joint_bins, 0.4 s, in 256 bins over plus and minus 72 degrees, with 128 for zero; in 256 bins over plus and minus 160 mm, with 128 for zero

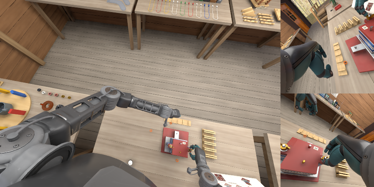R joints -40 77 -31 117 145 33 -72, 237 -376 170, 1 1 -100, 100 2 1, 24, tips 15 27 124, 24 66 125, 6 67 125, -10 40 66. L joints 46 3 -97 68 31 -33 30, 411 -165 157, 0 0 -100, -51 86 0, 18, tips 17 -24 107, 17 -70 108, 6 -43 74, -10 -40 66. Torso joints 740. Base. Camera 208 24 996, 30 15 -94, 44 -90 0

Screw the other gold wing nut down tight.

134 127 126 127 113 121 142 65 128 128 128 128 128 128 128 128 128 128 128 128 128 128 128 128 128 128 128 48 128 128 128 128 128 128 128 128 128 128 128 128 129 128 128 128
